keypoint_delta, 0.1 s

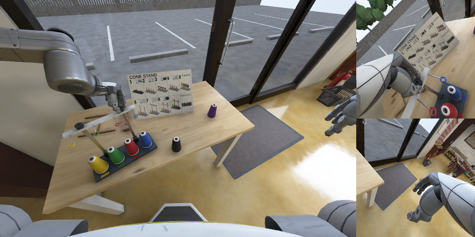R 493 297 240, 0 100 0, 76 0 65, 60, tips 12 12 134, 26 89 136, 7 89 135, -11 43 71. L -250 348 377, -2 100 0, -2 0 -100, 19, tips 15 -32 135, 26 -67 136, 6 -66 135, -11 -47 60. Base. Camera 639, 0 74 67, 100 0 0

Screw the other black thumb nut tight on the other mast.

R500500500497500498504500504t500501500i500500500m500500500r500500500 L497500500497499518513499486t500484496i498511497m500504498r500501500 B500500500
